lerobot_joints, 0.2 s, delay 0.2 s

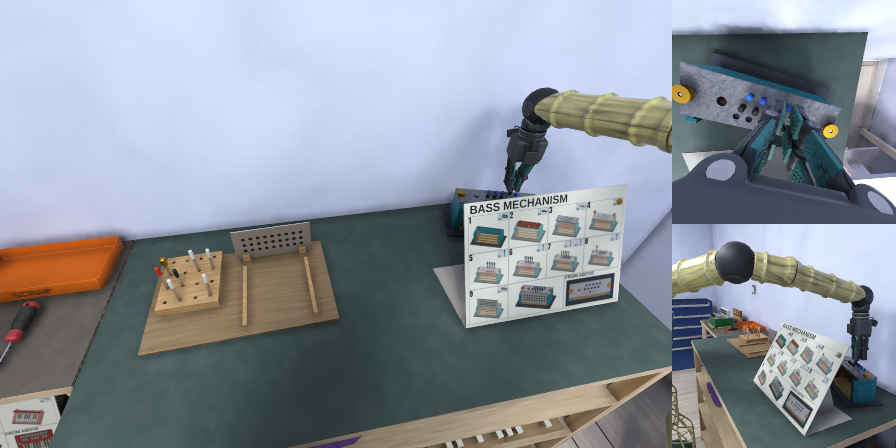R joints 113 49 47 63 -69 -74 19, 887 -607 163, 3 -6 -100, -23 -97 5, 9. Torso joints 686. Base. Head -5 41. Camera 135 -9 693, 75 -7 -65, -9 -100 0
{"j1.pos": 112.7, "j2.pos": 49.5, "j3.pos": 47.5, "j4.pos": 63.0, "j5.pos": -68.8, "j6.pos": -74.3, "j7.pos": 19.1, "grip.pos": 8, "t1.pos": 686.0, "forward.pos": 0.0, "left.pos": 0.0, "turn_left.pos": 0.0, "pan.pos": -5.2, "tilt.pos": 40.8}

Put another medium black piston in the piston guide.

{"j1.pos": 111.7, "j2.pos": 49.5, "j3.pos": 46.9, "j4.pos": 63.3, "j5.pos": -68.6, "j6.pos": -72.5, "j7.pos": 19.3, "grip.pos": 7, "t1.pos": 686.0, "forward.pos": 0.0, "left.pos": 0.0, "turn_left.pos": 0.0, "pan.pos": -5.2, "tilt.pos": 40.8}
